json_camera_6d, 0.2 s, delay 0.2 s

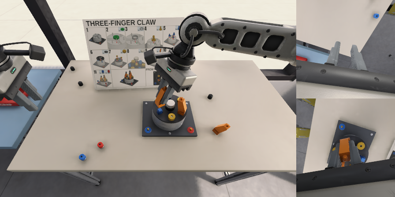R 45 -3 429, -27 72 64, -50 -68 54, 17. L -314 9 370, 0 62 78, 16 77 -62, 26. Base. Head 0 52. Camera 494, 0 -62 -78
{"right": {"position": [0.045, -0.003, 0.429], "rotation": [-0.821, 0.177, -0.543, -0.502, -0.676, 0.539], "gripper": 0.017}, "left": {"position": [-0.314, 0.009, 0.370], "rotation": [0.988, -0.119, 0.101, 0.156, 0.772, -0.616], "gripper": 0.026}, "base": [0.000, 0.000, 0.000], "head": [-0.001, 0.902]}

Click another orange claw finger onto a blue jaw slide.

{"right": {"position": [0.047, 0.001, 0.435], "rotation": [-0.824, 0.186, -0.536, -0.503, -0.678, 0.537], "gripper": 0.000}, "left": {"position": [-0.314, 0.009, 0.370], "rotation": [0.988, -0.119, 0.101, 0.156, 0.772, -0.616], "gripper": 0.026}, "base": [0.000, 0.000, 0.000], "head": [-0.001, 0.901]}
